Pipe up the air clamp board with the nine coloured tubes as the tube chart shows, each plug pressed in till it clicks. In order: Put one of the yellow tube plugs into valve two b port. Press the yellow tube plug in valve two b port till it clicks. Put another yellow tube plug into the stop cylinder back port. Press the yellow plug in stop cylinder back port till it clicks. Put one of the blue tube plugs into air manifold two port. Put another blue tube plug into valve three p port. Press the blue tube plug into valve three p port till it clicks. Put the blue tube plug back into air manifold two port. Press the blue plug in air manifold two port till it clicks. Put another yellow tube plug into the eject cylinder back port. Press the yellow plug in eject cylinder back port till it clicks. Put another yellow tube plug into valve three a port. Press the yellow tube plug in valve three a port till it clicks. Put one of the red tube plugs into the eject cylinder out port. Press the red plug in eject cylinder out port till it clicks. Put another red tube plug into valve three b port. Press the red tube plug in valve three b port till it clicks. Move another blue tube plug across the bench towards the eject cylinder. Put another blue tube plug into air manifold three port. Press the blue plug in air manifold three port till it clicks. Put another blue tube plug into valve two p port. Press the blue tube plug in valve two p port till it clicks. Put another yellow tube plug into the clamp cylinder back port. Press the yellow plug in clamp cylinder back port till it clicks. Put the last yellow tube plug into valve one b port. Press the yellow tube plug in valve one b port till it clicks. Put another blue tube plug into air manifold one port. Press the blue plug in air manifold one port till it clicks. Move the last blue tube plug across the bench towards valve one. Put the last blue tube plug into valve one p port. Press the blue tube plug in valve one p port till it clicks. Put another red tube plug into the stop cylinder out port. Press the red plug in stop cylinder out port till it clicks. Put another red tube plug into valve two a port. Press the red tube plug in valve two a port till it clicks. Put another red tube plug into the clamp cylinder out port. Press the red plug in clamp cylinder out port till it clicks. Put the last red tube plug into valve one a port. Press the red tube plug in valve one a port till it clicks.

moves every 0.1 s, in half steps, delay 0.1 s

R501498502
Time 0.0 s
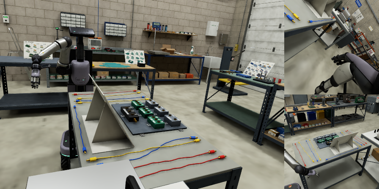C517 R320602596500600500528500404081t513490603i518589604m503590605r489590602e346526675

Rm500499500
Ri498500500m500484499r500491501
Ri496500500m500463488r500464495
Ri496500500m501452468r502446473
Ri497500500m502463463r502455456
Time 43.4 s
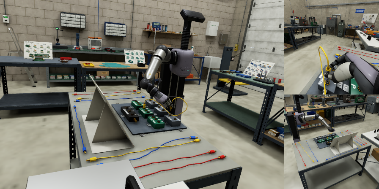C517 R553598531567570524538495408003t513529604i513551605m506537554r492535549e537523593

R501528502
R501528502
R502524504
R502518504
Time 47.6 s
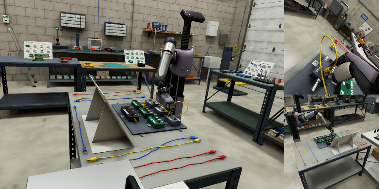C517 R554607531518598501537494407005t512527605i514552606m506538552r492536547e551509596

R500476500506500503500t501494500i499505500m500499504r500499503
R498474501506500503500m500499505r500498505
R501478502506500503500t500497500r500498506
R501484502m499500503r500499505
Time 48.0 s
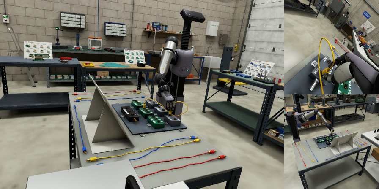C517 R553604531516599505537498407013t513522605i513557606m506537556r492534551e553508597

hold
Rm500500502r500500502
Rm500500502
Rr500500501
Rm500500502
Rm500500502
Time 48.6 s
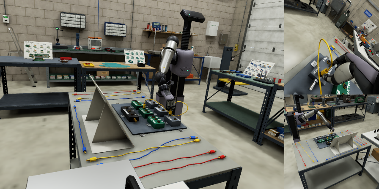C517 R554603531516599506537500407014t512521605i513558606m505537560r492534555e554507597

hold
Rm500500502
R499498503
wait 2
R502498504t500505500i500493500e494498501
R504496503e495496503
Rt500505500i500493500
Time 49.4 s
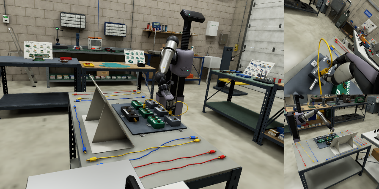C517 R553603531516599507537500407012t512522605i513557606m505537562r492534555e554507597

R504496503499500503500t500505500i501495500
Rt500505500
Rt500503500i500497499
R502506504t501505498i501493497m500500499
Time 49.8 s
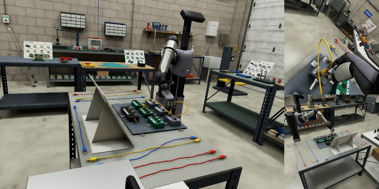C517 R553602531515599506537500407002t513528605i513549606m505537562r492534555e554506597

R502514504t500502500i500499500m499500500
R500528504
R501538506t500504499i500497499
R500546509t501513496i502489496m500500498r500500498
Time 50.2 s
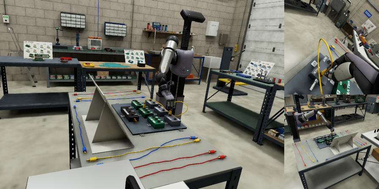C517 R554603531515599505537499407000t513530605i514546605m505537562r492534555e554507597

R498550508t501515495i502488495m501500497
R496548509t501512496i501490497r500500497
R498538510t501510497i501491497m500500497
R498522508t501509497i501493498m500500497r500500498
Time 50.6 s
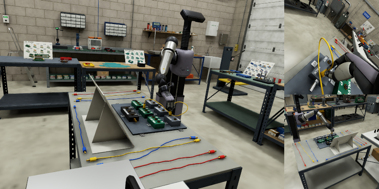C517 R554604531515599504537498407000t512531604i514545605m505537560r492534553e553508596

R498506505t501507498i501494498r500500498
R498502505t501506499i501495499m500500497r500500498
R498502505t501504499i501496499r500501498
Rt501503499i500497499m500500499
